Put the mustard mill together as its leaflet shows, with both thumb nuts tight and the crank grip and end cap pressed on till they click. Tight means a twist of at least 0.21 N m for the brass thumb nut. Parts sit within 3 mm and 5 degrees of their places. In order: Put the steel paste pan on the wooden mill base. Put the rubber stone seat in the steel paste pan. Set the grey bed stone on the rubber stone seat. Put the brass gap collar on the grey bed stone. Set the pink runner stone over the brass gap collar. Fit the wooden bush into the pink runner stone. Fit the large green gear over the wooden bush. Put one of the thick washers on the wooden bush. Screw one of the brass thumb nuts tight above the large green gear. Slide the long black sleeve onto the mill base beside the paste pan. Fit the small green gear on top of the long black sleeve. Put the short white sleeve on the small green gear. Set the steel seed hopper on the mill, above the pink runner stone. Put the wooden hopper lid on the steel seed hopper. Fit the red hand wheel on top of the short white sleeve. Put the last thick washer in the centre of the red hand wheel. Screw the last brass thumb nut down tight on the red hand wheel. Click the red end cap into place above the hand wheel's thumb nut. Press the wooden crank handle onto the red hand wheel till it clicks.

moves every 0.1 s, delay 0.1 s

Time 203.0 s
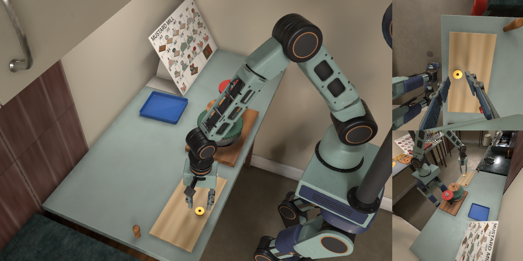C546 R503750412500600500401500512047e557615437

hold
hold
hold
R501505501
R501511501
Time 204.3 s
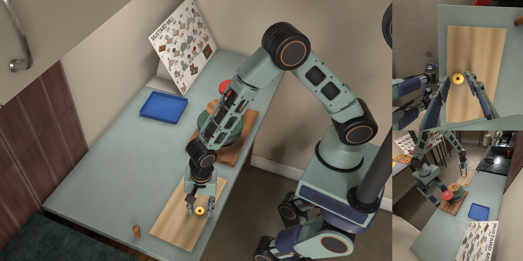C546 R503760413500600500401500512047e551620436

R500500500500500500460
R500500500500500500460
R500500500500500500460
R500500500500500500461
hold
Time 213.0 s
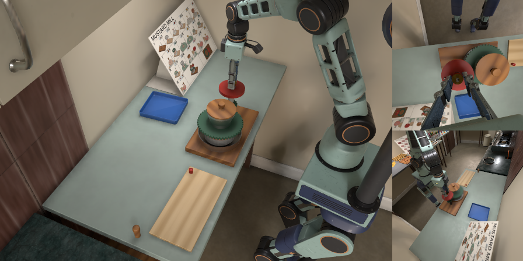C546 R533713521500600500474500404040e573606452

hold
R500499500500495500500
R500499500500475500500
R500500500500454500500
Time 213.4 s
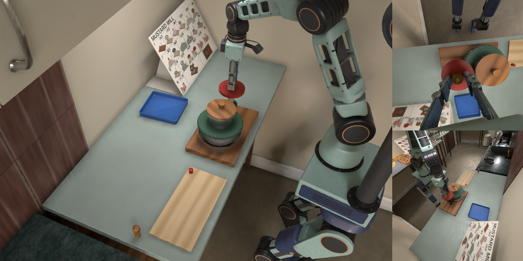C546 R534713521500600500477500403040e574606453

R501500500500444500500
R500500500500442500500
R500499500501440500500
R500500500501440500500
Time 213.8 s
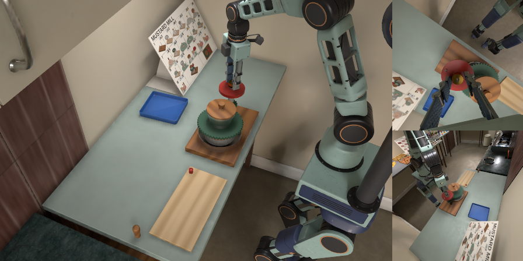C546 R534713521500600500551500414040e578604456

R500500500500441500500
R500500501500441499500
R500499500500441499500
R500499499500442500500
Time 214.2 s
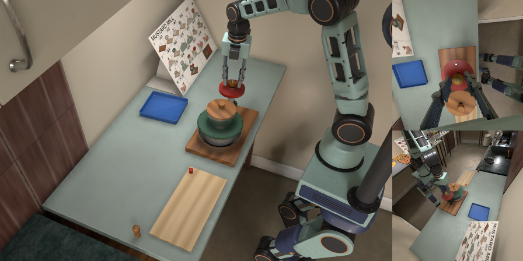C546 R534713521500600500600500498040e582603459

R500500500500442500500
R500500500500441500500
R499500500500441500500
R500500500501441499500
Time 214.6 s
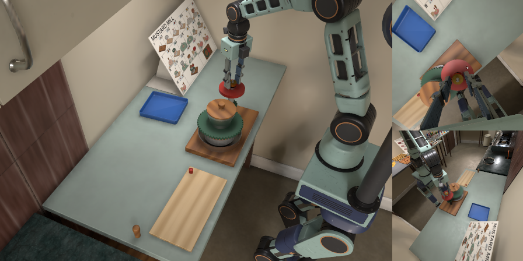C546 R534713521499600500565501576040e585603462

R500500500501441499500
R501500500500442500500
R501499500500442500500
R500499500500442499500
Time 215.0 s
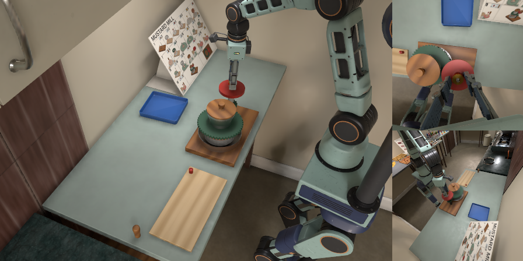C546 R534713521500600500482500598040e587603464

R499500500500441499500
R500501501500445500500
R501500500500464500500
R500499500500485500461
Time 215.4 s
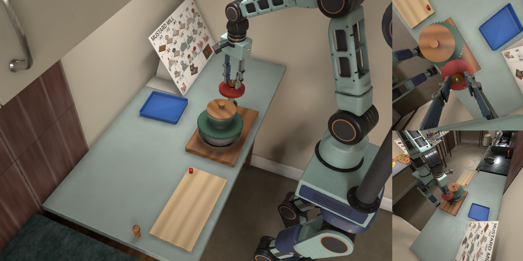C546 R534713521500600500415500553040e589603466

R499500500500496500500
hold
hold
hold
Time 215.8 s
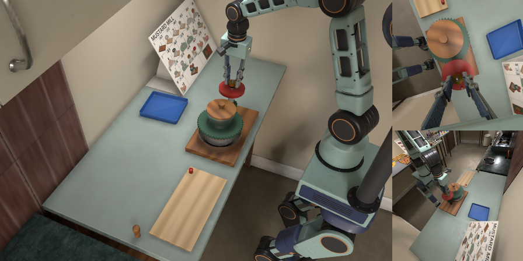C546 R534712521500600499412501547030e589603466

hold
R500500500500504500500
R500500500500524501500
R500500500500546501500
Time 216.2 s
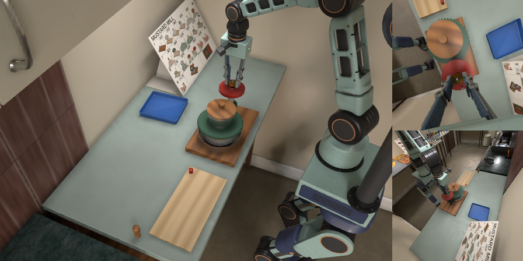C546 R534712521500600499416501554029e589603466

R500501500500556500500
R500501500500558500500
R500501500500558500500
R500501500500558500500e493501492
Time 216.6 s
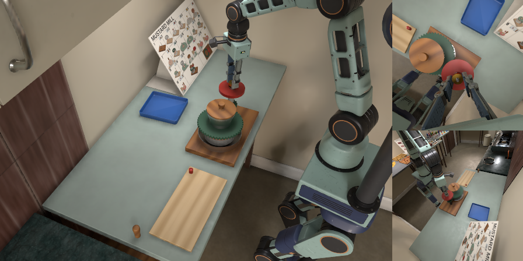C546 R534712521500600500482500598029e587603464

R500501500500558500500
R500501500500557500500
R500501500500557501500
R500501500500558501500
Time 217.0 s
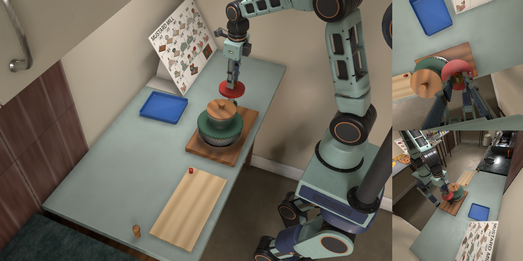C546 R534712521500600500565500576029e584603461

R500501500499557501500
R500501500499558501500
R500501500500559501500
R500501500500558500500
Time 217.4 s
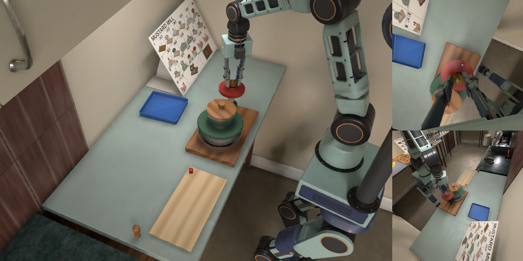C546 R534712521500600500600500499029e582603458

R500501500500557501500
R500501500500557501500
R500501500500558501500
R500501500500558501500
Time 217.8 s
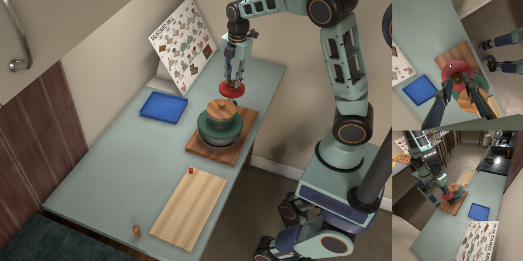C546 R534713521500600500564500423029e579604456

R500501500500557500500e488503491
R499501500500557500500
R500501500500559500500
R500501500500554500500
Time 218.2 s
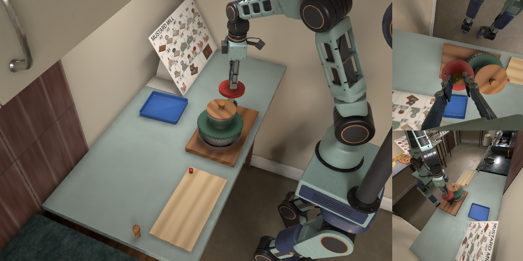C546 R534713521500600500493500400029e575605453

R500501500500534500500
hold
R500501500500502500500
hold
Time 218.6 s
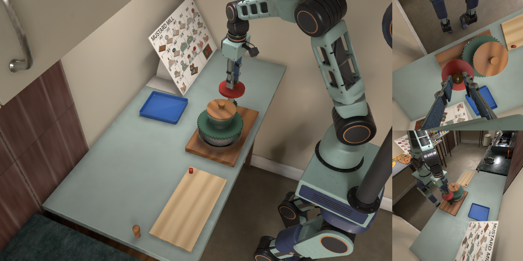C546 R534713521500600500444501417029e572606451

hold
R500501500500500500510
hold
hold
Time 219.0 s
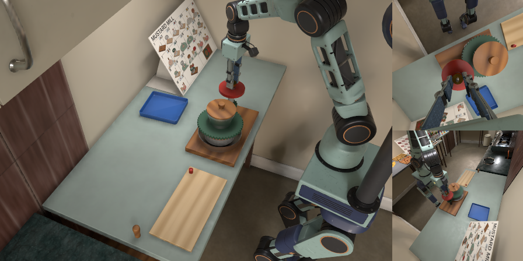C546 R534713521501600500444501417034e572606451

hold
R500500501500496500500
R500500501500477500500
R500499500500458500500
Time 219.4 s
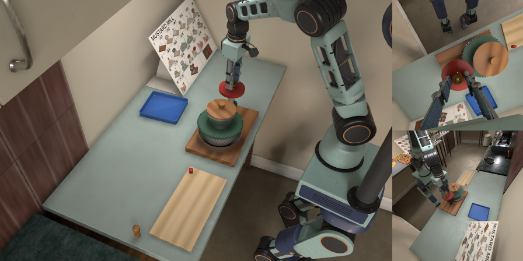C546 R534713521501600500449501414039e573606452

R500499499500449500500
R500500500500448500500
R500500500500447500500
R500500500500447500500
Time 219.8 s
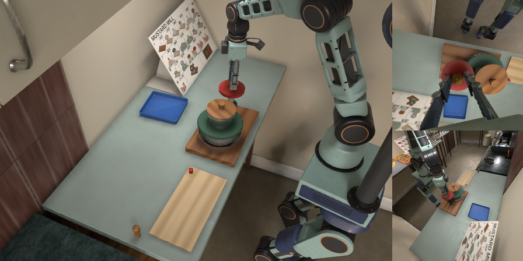C546 R534713521500600500523500403039e577604455

R500500500500448500500
R499500500500447500500
R499499500500446500500
R500499500500447500500
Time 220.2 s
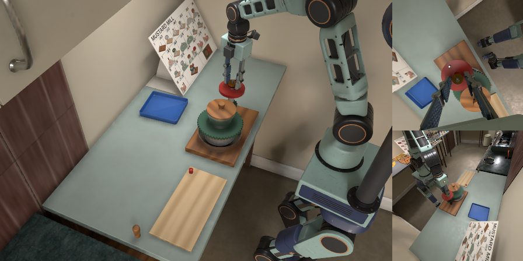C546 R534713521500600500586500449039e581604458

R500500500500448500500
R500501500501447499500
R500500500501448499500
R500500500500447500500
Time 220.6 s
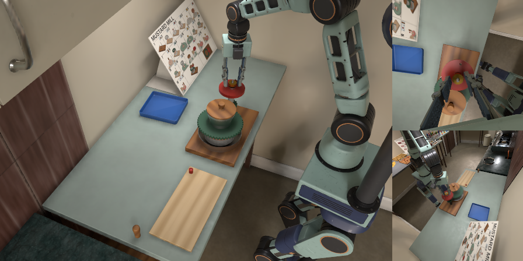C546 R534713521500600501596500526039e583603460

R500500500500448500500
R500500500500448500500
R500500500500447499500
R500500500500447499500
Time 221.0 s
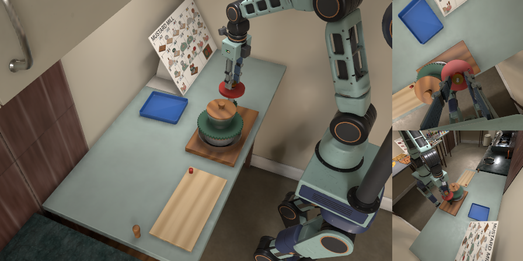C546 R534713521500600500549500587039e585603462

R500500500500447500500
R500500500500447500500
R501500500500447500500
R500500500500447500500
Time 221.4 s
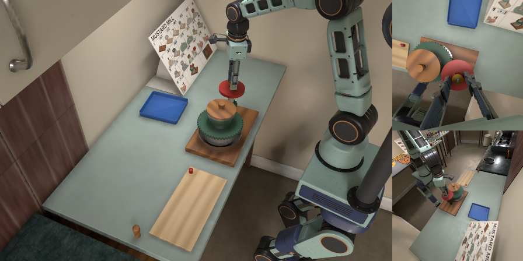C546 R534713521500600500472500596039e587603465

R500500500501447500500
R500500500501450500500
R500500499500467500500
R500500500500486500461
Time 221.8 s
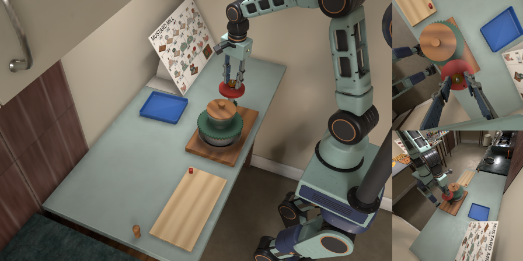C546 R534713521500600500414500551039e589603466

hold
hold
hold
hold
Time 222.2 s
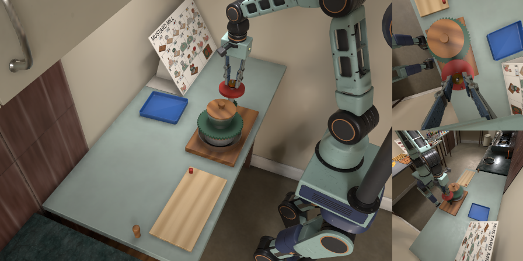C546 R534713521500600500411500545029e589603466

hold
R500500500500504500500
R500500500500524500500
R500500500500546500500
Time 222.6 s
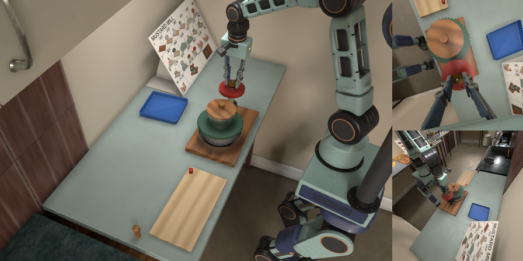C546 R534713521500600500414500551029e589603466

R500500500500556500500
R500500500500557500500
R500500500500558501500e492500493
R500500500499558501500
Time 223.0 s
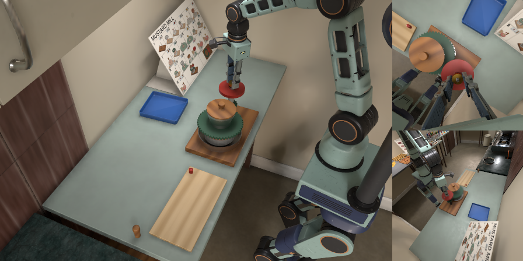C546 R534713521500600500480500598029e586603463

R500500500499559500500
R500500500499558500500
R500500500500558501500
R500500500500557501500
